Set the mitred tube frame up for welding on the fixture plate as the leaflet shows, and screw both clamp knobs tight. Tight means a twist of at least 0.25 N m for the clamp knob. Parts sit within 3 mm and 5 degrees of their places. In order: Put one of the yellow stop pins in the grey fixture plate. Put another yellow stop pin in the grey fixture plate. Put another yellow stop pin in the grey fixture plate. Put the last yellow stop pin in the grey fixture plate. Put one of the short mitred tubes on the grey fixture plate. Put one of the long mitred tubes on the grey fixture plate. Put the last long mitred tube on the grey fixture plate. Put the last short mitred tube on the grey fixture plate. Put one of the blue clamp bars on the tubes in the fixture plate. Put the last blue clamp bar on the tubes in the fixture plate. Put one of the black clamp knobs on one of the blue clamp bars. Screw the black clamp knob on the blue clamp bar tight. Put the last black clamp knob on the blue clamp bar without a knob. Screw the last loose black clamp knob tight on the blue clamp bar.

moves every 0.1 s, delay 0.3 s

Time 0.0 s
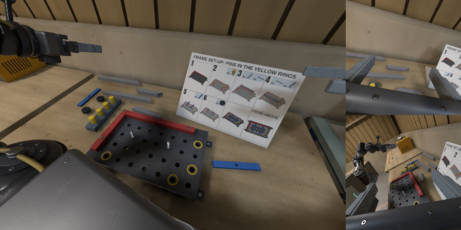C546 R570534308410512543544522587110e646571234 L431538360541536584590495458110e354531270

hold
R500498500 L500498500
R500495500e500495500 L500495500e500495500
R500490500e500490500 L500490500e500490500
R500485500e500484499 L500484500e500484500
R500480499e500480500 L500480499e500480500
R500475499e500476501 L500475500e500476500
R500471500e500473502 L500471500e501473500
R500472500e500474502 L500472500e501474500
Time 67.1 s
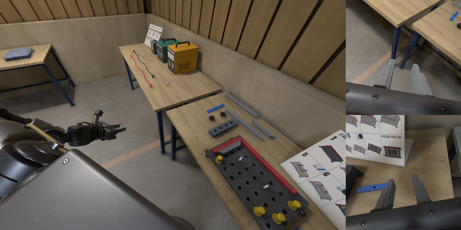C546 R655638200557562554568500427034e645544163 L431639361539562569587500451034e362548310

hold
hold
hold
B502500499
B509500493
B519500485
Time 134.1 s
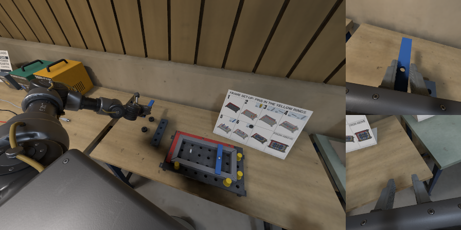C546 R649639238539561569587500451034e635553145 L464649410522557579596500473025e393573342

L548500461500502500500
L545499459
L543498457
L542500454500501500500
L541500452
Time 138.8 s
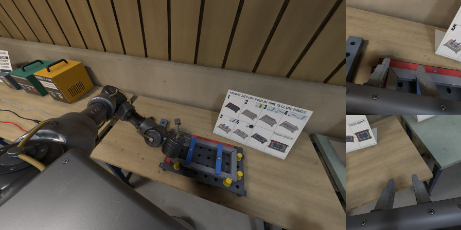C546 R649639238539561569587500451034e635553145 L514649363530558576593500463054e437587354

L464509546499505501500e462483493
L461509544499505500500e465484492
L460509541499505500500
L457510538499505500500
L455510535499505500500
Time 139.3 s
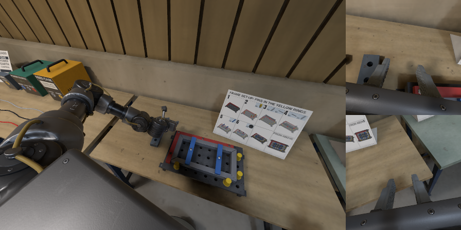C546 R649639238539561569587500451034e635553145 L498653387536559572589501455054e415579351

L452510533499506501500
L452510530499506501500
L452515527499505501500
L455521522499504500500e491502494
L469524515499503500500
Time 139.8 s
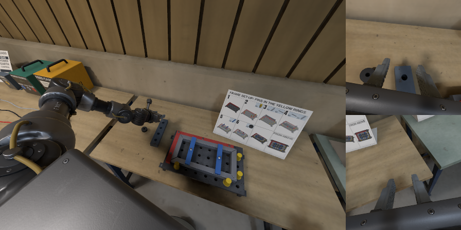C546 R649639238539561569587500451034e635553145 L474659407542561567584500446054e398574345

L483522509500502500500
L495515503
hold
hold
hold
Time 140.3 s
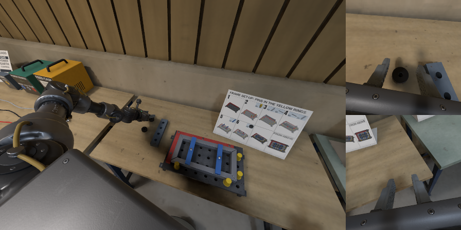C546 R649639238539561569587500451034e635553145 L460668414546562564582500442054e397576343

L501508499
L502516499
L502521498
L501519499
L500517499
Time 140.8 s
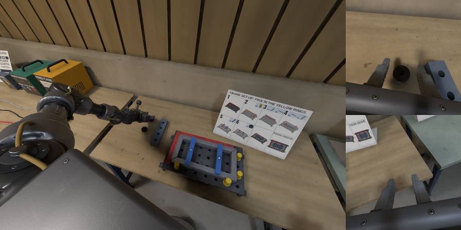C546 R649639238539561569587500451034e635553145 L460671414545561564582500442054e398578344

L500515500
L500510500
hold
hold
hold
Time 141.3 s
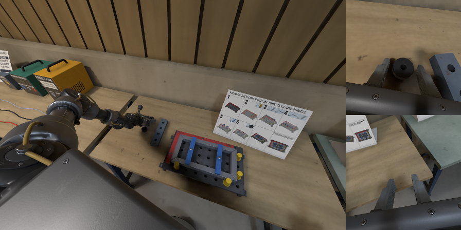C546 R649639238539561569587500451034e635553145 L461680413545561564582500442054e402585344

L500500500500500500460
L500500500500500500460
L500500500500500500460
L500500500500500500460
hold
hold
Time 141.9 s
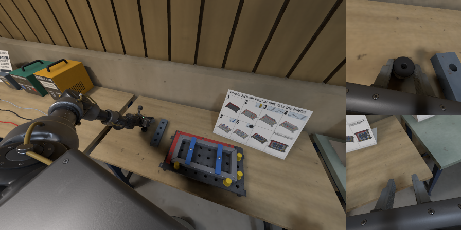C546 R649639238539561569587500451034e635553145 L461680413546561565582500442038e403585344

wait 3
L500486500
L500471499
L502457499500501500500
L506453495500502500500
L513451490500504500500e482469497
L520455484500507500500
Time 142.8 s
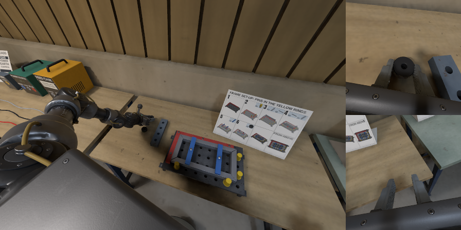C546 R649639238539561569587500451034e635553144 L461675413545561565582500443038e400582343

L530463477500510500500
L538471470500512500500
L544483465500514500500
L547491461499516500500e511497508
L549497460499516500500e516499511
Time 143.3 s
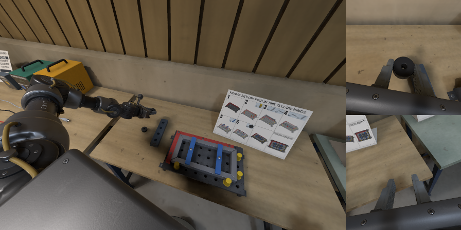C546 R649639238539561569587500451034e635553145 L468653407551561561577500436038e391568342

L548499460500516499500e520503512
L548500460500516499500
L548500459500516500500
L547500460500515500500
L547500460500515500500
